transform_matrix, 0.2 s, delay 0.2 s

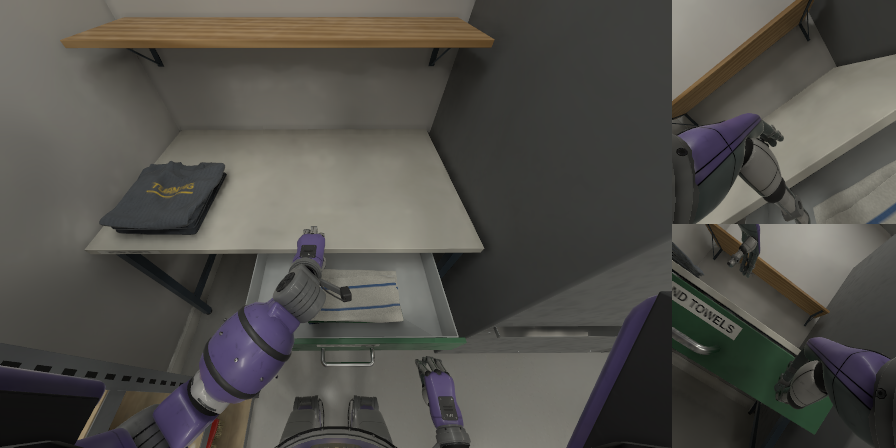R 154 -227 720, 64 0 -77, 77 -1 64, 0, tips 14 43 124, 21 51 126, 4 49 125, -13 51 122. L 385 47 904, 34 0 -94, -94 0 -34, 96, tips 15 12 123, 21 -105 124, 4 -106 125, -12 -107 122. Base. Head 0 52. Camera 77 0 1429, 62 0 -78, 0 -100 0
right matrix: 0.002 0.770 0.638 0.154 1.000 -0.006 0.004 -0.227 0.007 0.638 -0.770 0.720; gripper: 0.000; thumb: 0.014 0.043 0.124; index: 0.021 0.051 0.126; middle: 0.004 0.049 0.125; ring: -0.013 0.051 0.122
left matrix: -0.001 -0.940 0.341 0.385 -1.000 0.001 0.000 0.047 0.000 -0.341 -0.940 0.904; gripper: 0.096; thumb: 0.015 0.012 0.123; index: 0.021 -0.105 0.124; middle: 0.004 -0.106 0.125; ring: -0.012 -0.107 0.122
base: 0.000 0.000 0.000
head: 0.001 0.900

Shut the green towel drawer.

right matrix: 0.002 0.770 0.638 0.157 1.000 -0.006 0.004 -0.229 0.007 0.638 -0.770 0.720; thumb: 0.015 0.044 0.123; index: 0.021 0.048 0.125; ring: -0.013 0.052 0.122
left gripper: 0.095; index: 0.021 -0.105 0.125; ring: -0.012 -0.106 0.122
